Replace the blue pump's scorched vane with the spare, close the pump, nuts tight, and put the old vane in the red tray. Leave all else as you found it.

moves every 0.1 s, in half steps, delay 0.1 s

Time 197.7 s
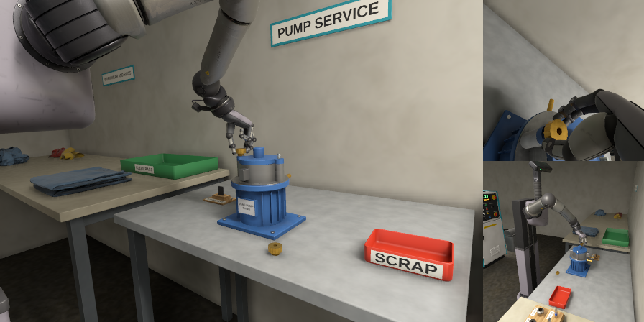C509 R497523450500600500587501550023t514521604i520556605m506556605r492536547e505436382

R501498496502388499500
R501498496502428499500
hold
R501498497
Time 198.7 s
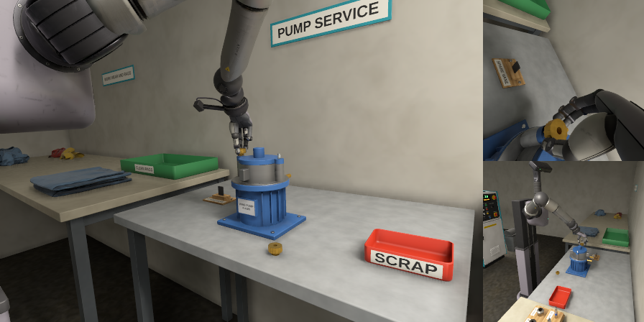C509 R497522450501600500531500595023t514521604i520556605m505556605r492536547e507434369

R501500497500550500500t500498500i500503500m500503500
R499500498501584502500t499497500i500504500m500504500
R496498499502614499500t499494500i500506500m500506500r500499502
R494498500502634499500t499496500r500499504
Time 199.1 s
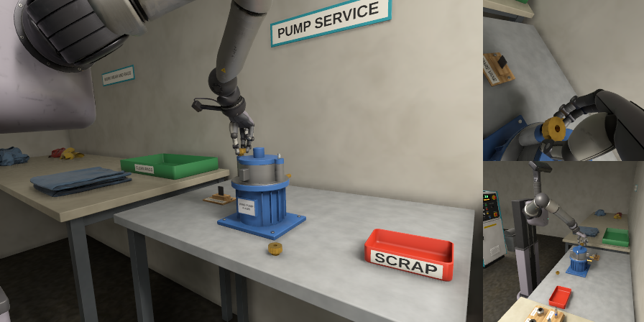C509 R498522449500600500553500585029t514518605i520560605m505559606r492536547e508435372

R496496501501642497500i500502500r500499504e466512602
R496498499501644497500t499500500r500499505
R497498499499644498500r500499504
R495498497499644498500r500499504
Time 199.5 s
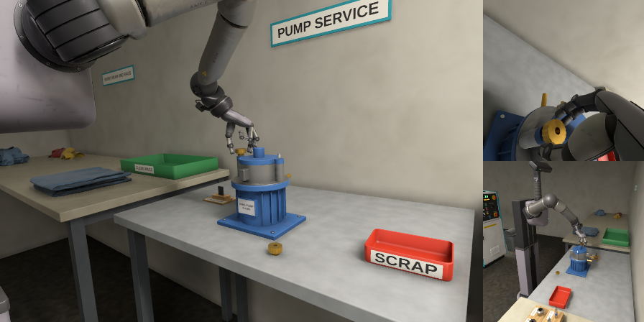C509 R498522450499600501598501522037t513514605i520564605m505564606r492534551e503437387

R496498499499644498500
R493498498499644498500
R496498499500644500500
R496498499500644500500
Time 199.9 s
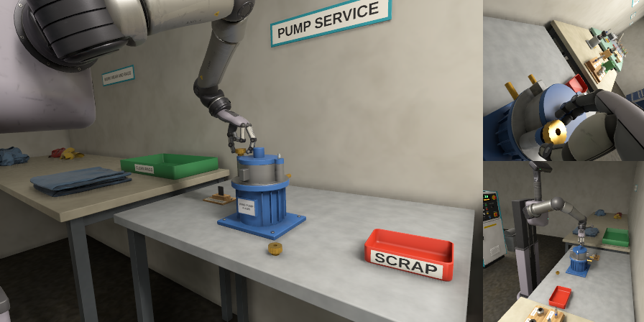C509 R498522450500600501587500451037t513515605i520564605m505564606r492533555e497443400

R496498499500644500500
R496498499500644500500
R497498499500644500500
R497498499500644500500
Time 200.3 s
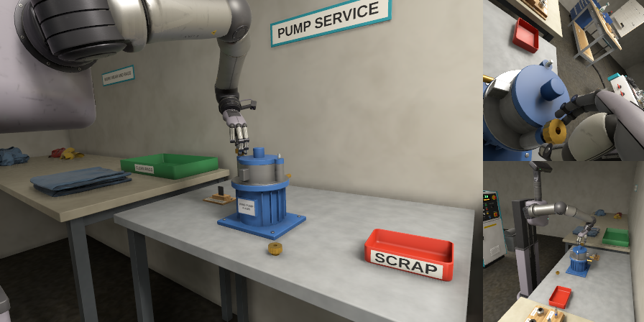C509 R497522450500600501512501401037t513515605i520564605m505564606r492533555e495451405

R499498498500644500500
R498498501500644500500
R499498498498644501500
R497498499498644501500
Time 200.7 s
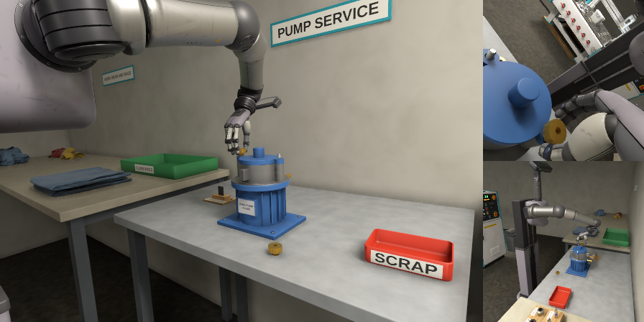C509 R498523450500600501435501424037t513515605i520564605m505564606r492533555e500456400

R497498499500644500500
R497498499500646500500e554492381
R497498499500646500500
R496496499501646502500
